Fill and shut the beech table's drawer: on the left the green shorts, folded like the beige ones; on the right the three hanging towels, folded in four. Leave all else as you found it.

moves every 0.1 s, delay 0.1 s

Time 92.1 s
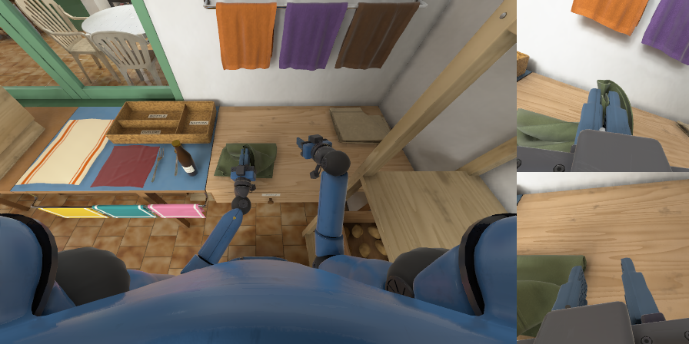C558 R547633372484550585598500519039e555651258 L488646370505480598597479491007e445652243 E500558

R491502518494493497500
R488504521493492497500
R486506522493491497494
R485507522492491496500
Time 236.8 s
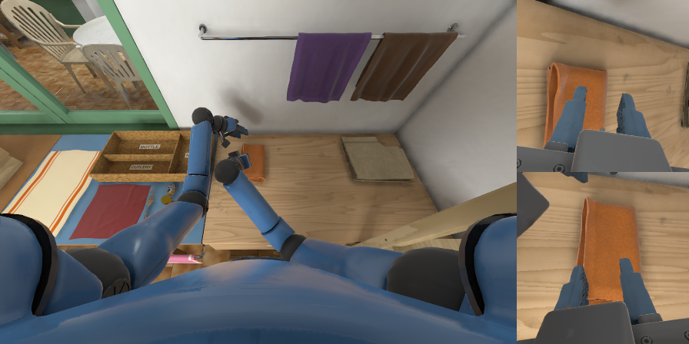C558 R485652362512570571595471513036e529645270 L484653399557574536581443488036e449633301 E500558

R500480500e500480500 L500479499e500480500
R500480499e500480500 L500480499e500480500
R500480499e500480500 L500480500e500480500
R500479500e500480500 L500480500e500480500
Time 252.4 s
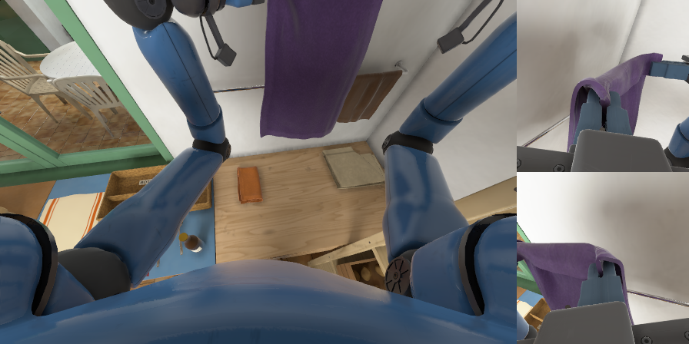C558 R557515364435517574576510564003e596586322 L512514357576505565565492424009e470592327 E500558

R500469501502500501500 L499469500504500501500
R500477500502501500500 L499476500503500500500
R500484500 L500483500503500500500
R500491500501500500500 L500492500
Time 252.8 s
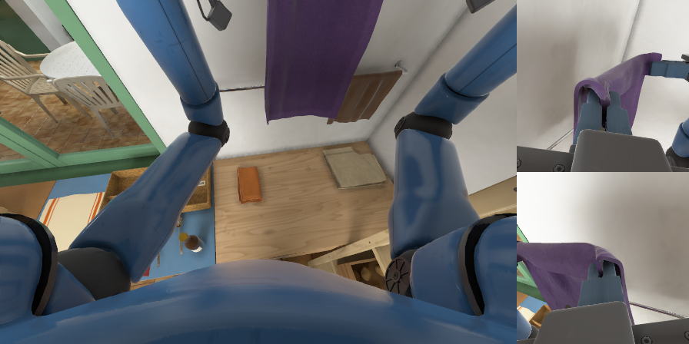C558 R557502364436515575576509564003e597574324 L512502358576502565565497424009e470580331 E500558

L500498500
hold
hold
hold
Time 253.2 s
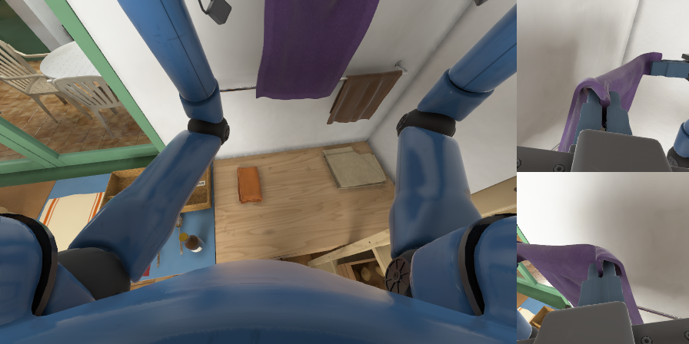C558 R557501364435515575576509564003e597572324 L512501358576502565565498424009e470579331 E500558

hold
hold
hold
hold
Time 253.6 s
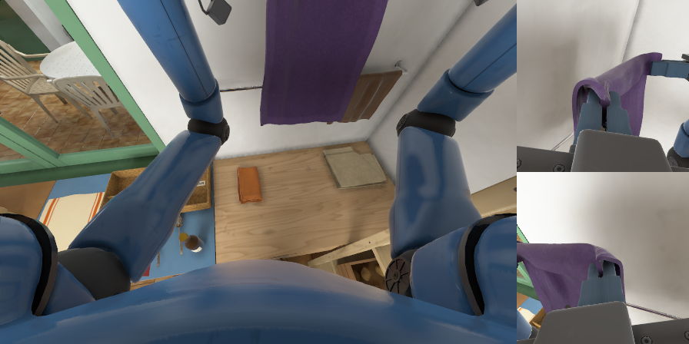C558 R557501364435515575576509564003e597572324 L512501358576502565565498424009e470579331 E500558

hold
hold
hold
hold
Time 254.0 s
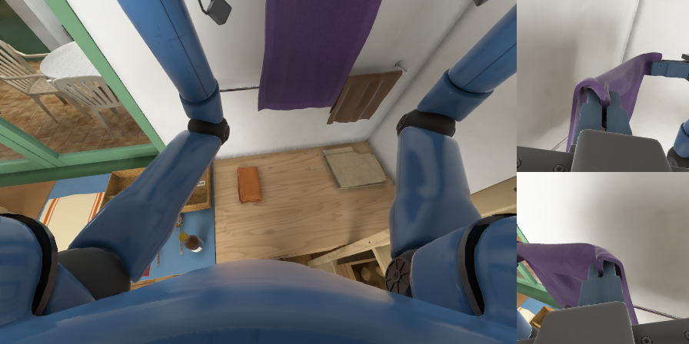C558 R557501364435515575576509564003e597572324 L512501358576502565565498424009e470579331 E500558

hold
hold
hold
hold
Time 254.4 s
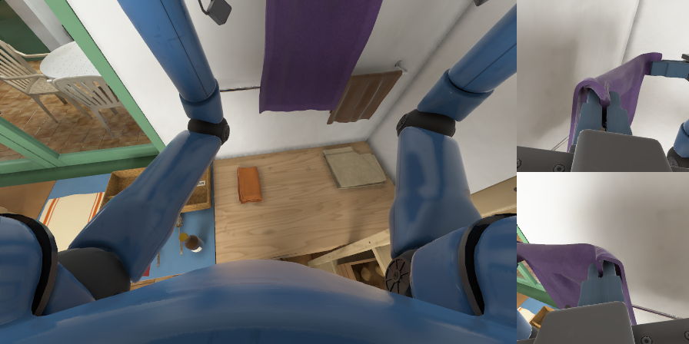C558 R557501364435515575576509564003e597572324 L512501358576502565565498424009e470579331 E500558

hold
hold
hold
hold
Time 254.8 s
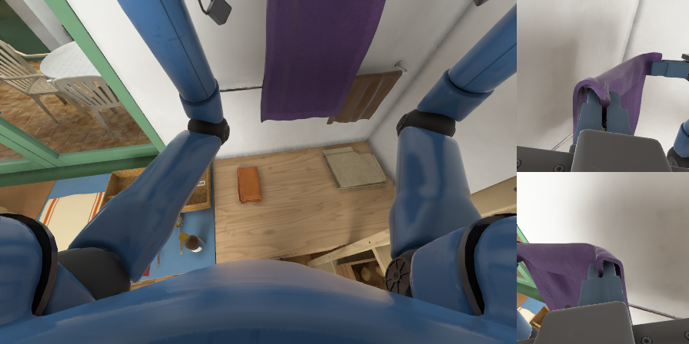C558 R557501364435515575576509564003e597572324 L512501358576502565565498424009e470579331 E500558

hold
hold
hold
hold
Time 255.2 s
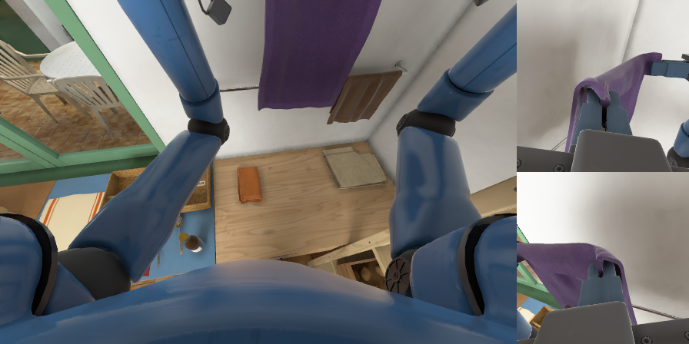C558 R557501364435515575576509564003e597572324 L512501358576502565565498424009e470579331 E500558

hold
hold
hold
hold
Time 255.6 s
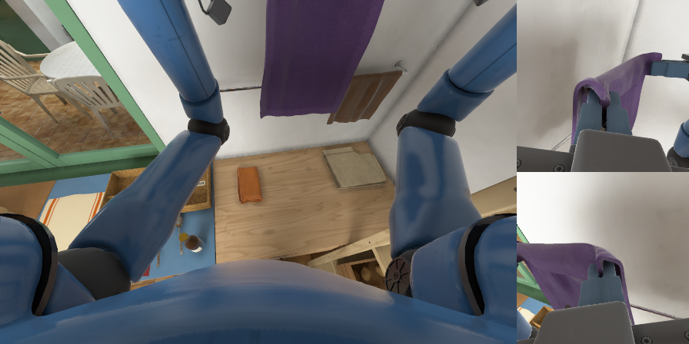C558 R557501364435515575576509564003e597572324 L512501358576502565565498424009e470579331 E500558

hold
hold
hold
hold
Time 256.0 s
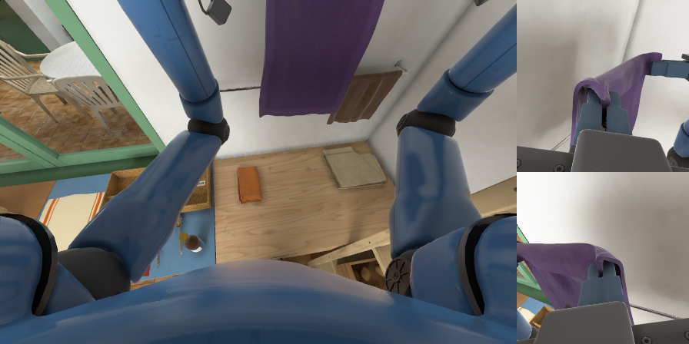C558 R557501364435515575576509564003e597572324 L512501358576502565565498424009e470579331 E500558

hold
hold
hold
hold
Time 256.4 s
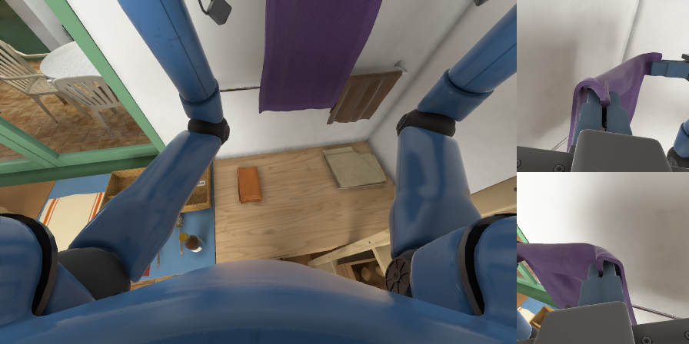C558 R557501364435515575576509564003e597572324 L512501358576502565565498424009e470579331 E500558

hold
hold
hold
hold
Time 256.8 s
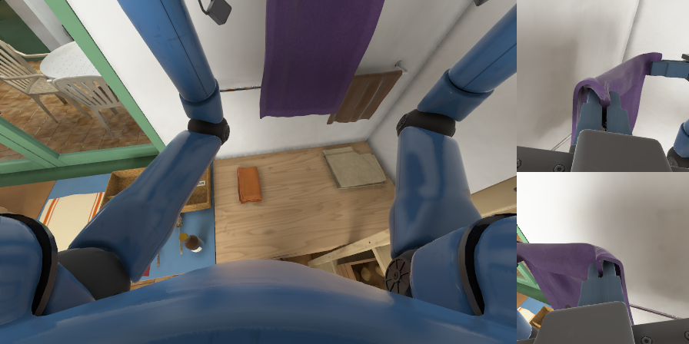C558 R557501364435515575576509564003e597572324 L512501358576502565565498424009e470579331 E500558

R500504499 L500504499499500500500
R500510499 L500510499498500500500
R501516498499500499500 L501516498497500499500
R502521498498501499500 L501521498496500499500
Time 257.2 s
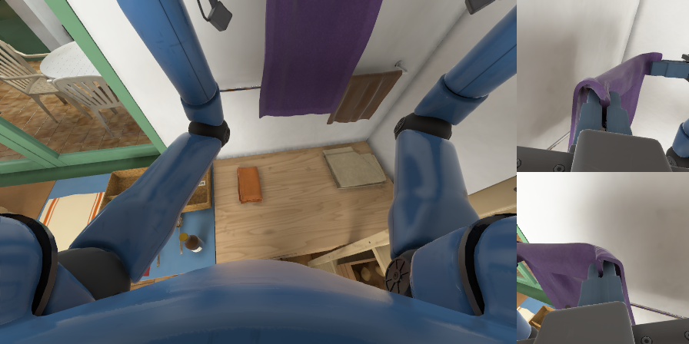C558 R557503364435514575576509564003e597574324 L512503358576503565565497424009e471581331 E500558

R502526497498501499500 L502526497496500500500
R502530497498501499500 L502530497495500499500
R503531496498500499500 L502531496495500499500
R503531496498500499500 L502530496495500499500
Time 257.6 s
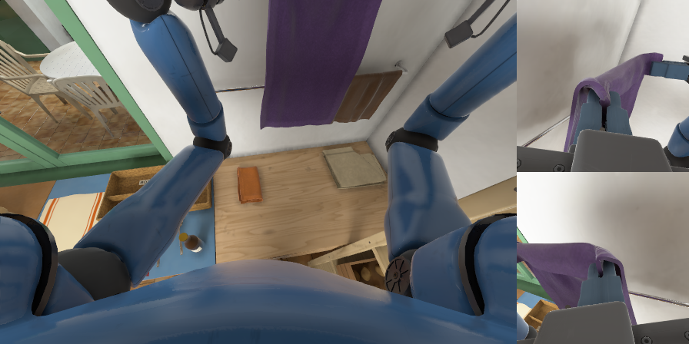C558 R558516363437518575577511563003e597584322 L513516356576506565565490425009e471590328 E500558

R502531496498501499500 L502530496495500499500
R502531496498501499500 L502531496495500500500
R502530496498501499500 L502531496495500500500
R503530496498501500500 L502531496495500499500
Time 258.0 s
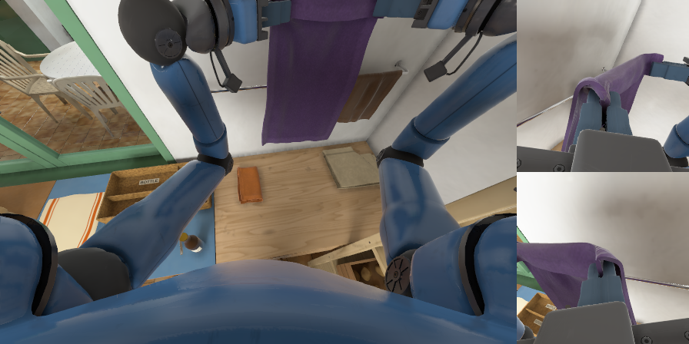C558 R559530361437521575578512562003e596596318 L514530355576511564565484426009e471602323 E500558

R503531496497501500500 L502531495495500499500
R502531495497501499500 L503530495494500499500
R503530495498502498500 L503530495493500500500
R504530495498503498500 L502531495492500500500
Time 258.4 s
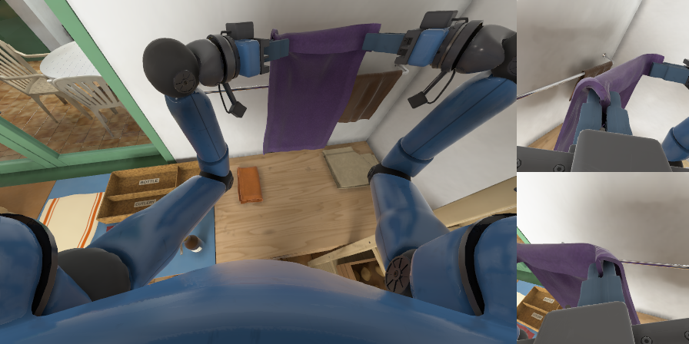C558 R560542360438524575579514560003e594608312 L515542353576514563565477427009e470614316 E500558

R503531495498503498500 L502531495491499499500
R503531495498503499500 L502531495491499499500
R503530495497503499500 L502531494491499499500
R503530494497504498500 L503530494491499499500
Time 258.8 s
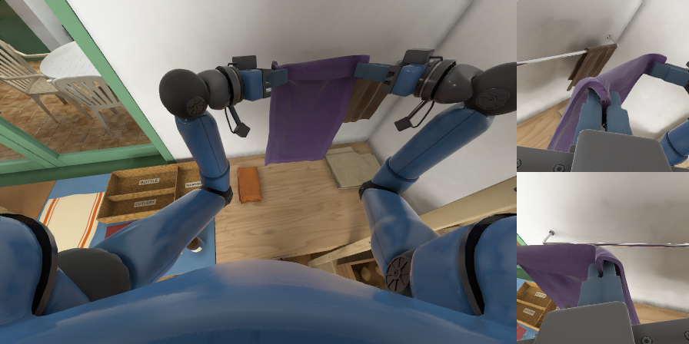C558 R561558357442527577582514556003e590620304 L516558351576522561565466432009e469623308 E500558

R504531494498504498500 L503530494492500499500
R504531494498504498500 L503530494492500500500
R503530494497503498500 L503530494491499500500
R504530494497503498500 L503531494491499499500
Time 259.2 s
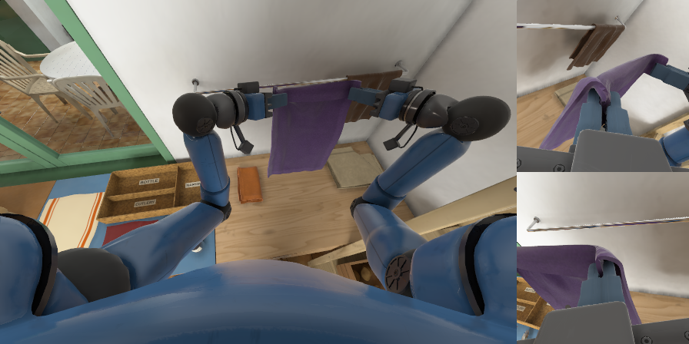C558 R563572355448532579585513551003e586630295 L517571348575529559565457438009e467631299 E500558

R504531494498504498500 L503531494491499499500
R504531494498504498500 L503530494491499499500
R504530494497504499500 L503530494492499499500
R505530494497504499500 L503531494492499500500
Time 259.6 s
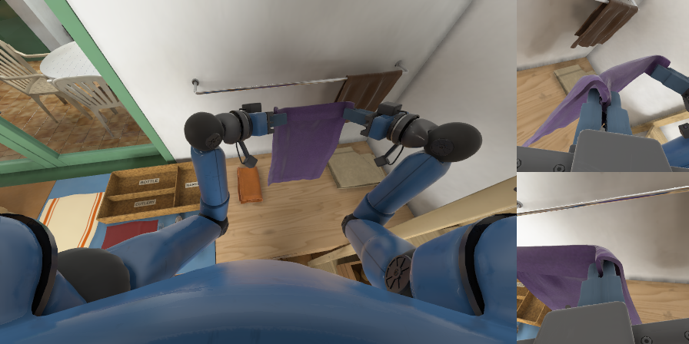C558 R564584353452535580587513547003e580639284 L519583346575535556565449444009e465638290 E500558

R505530494497504498500 L504531494492499500500
R505531495496503497500 L505530494493499500500
R506532495495503497500 L505531494494499500500
R507531494494504498500 L505531494494499501500
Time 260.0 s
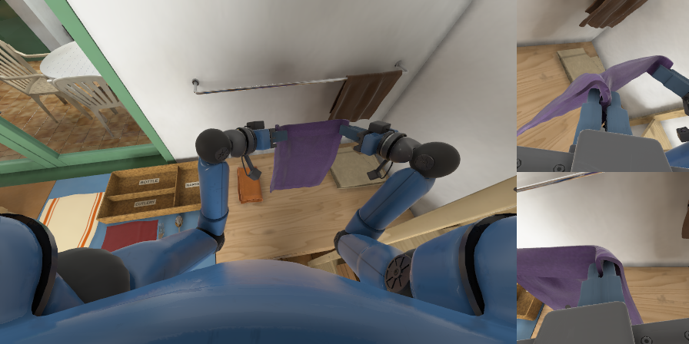C558 R567597350457541580590513542003e573645273 L521597344574541553566443452009e462644279 E500558

R506531494494504498500 L505531494494499501500
R505531496495503497500 L505531495494499501500
R504529498494502498500 L503530498494498501500
R502528500493501499500 L501528501494498501500
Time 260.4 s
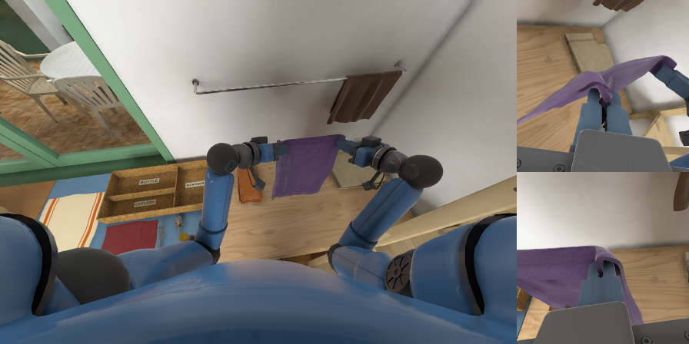C558 R569613348462549578592513536003e567649264 L523613341573548549568439459009e459648270 E500558

R500529505492499500500 L499528505494499501500
R499529511491497502500 L498528510494499501500
R499527516491496502500 L498528516494499501500
R499526519491496502500 L498527520494498501500
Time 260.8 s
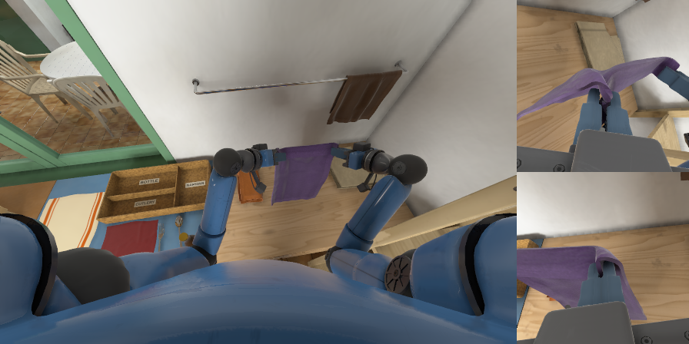C558 R569626351459558570591519537003e565650262 L523626344571553546570436467009e457649265 E500558

R499525521491496502500 L498525521494498501500
R498524521490496502500 L498524520493499501500
R498523519490497503500 L497522519494499501500
R498521518491497503500 L497521518495499501500
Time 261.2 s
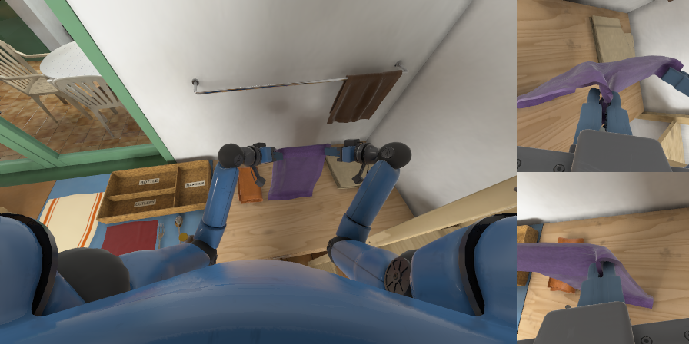C558 R569636359453565560588526540003e567648269 L522636352569558542571435474009e456649268 E500558

R498520518490497502500 L497520518495499501500
R498519519490498502500 L497519519494499502500
R497518520490498503500 L497518521494499502500
R497517521490498503500 L497518521494499501500
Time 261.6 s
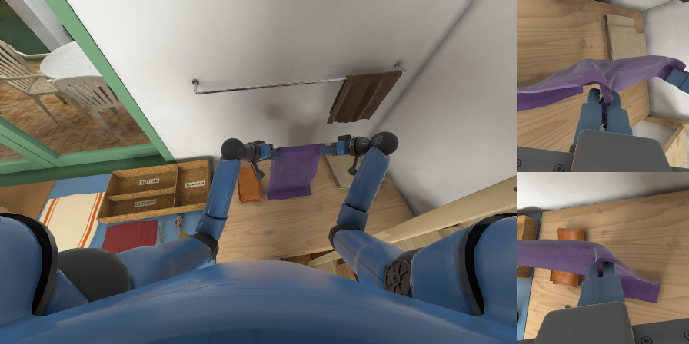C558 R568645368448571547585536539003e570644278 L521645361568563538573434480009e457647273 E500558

R497517521490498502500 L497518520495499501500
R497518520490497502500 L497518520495499501500
R497519520491498502500 L496518520495499501500
R498519520492499502500 L496519520496499501500
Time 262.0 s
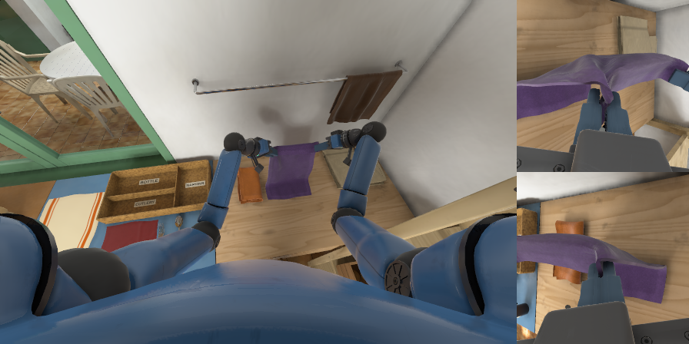C558 R566655378443576532581546536003e572639288 L520655371566568533574434488009e458644280 E500558

R498519520493499502500 L497520520496499501500
R497520520494499502500 L497520520496499501500
R497521520494499501500 L497520521496500501500
R498520520494500501500 L497520520497500501500
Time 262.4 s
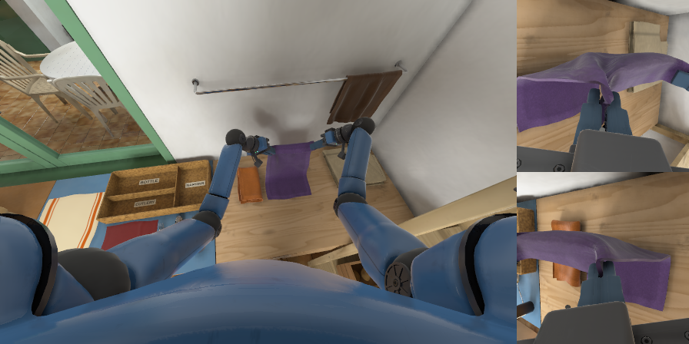C558 R565664387440577522579552532003e574632298 L519664381565571529575434493009e459641288 E500558

R498518519494500501500 L497519518497499501500
R498517516495500501500 L497517515497499501500
R498513511496500501500 L498512511498500500500
R499508507 L499507508499500500500
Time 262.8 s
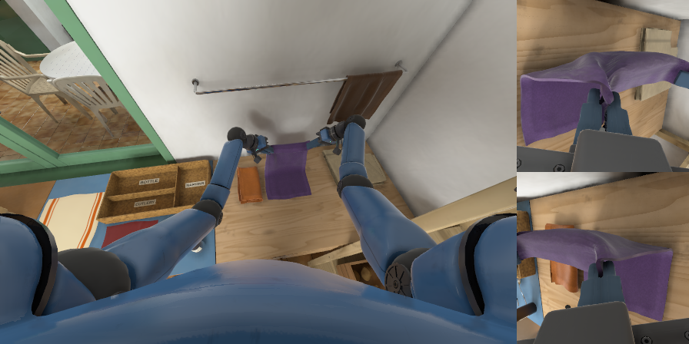C558 R564672395439578515578556528003e576621309 L518672388564573526576435496009e460636295 E500558

R500503503499500500500 L499503503
L499500500
hold
hold
